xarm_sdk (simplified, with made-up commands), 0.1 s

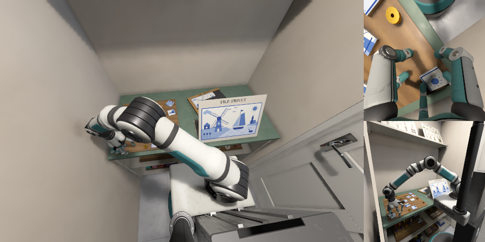R 367 497 31, -1 -20 -98, 5 98 -20, 86, tips 0 -49 146, 44 -14 146, 33 40 146, -33 40 146, -44 -14 146. Base. Head -8 56. Camera 12 180 777, 55 -8 -83, -13 -99 0
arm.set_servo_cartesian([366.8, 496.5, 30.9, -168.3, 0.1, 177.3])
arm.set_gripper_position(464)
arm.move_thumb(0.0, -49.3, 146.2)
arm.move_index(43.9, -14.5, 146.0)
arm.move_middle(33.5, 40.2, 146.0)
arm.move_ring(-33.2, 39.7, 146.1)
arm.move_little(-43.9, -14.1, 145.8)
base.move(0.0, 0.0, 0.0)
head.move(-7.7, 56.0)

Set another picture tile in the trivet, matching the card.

arm.set_servo_cartesian([366.3, 496.3, 30.6, -168.0, 0.0, 177.4])
arm.set_gripper_position(456)
arm.move_thumb(0.0, -52.3, 146.5)
arm.move_index(49.7, -16.4, 146.3)
arm.move_middle(30.5, 41.9, 146.5)
arm.move_ring(-30.8, 41.6, 146.6)
arm.move_little(-49.6, -16.1, 146.1)
base.move(0.0, -0.1, 0.0)
head.move(-7.8, 56.0)
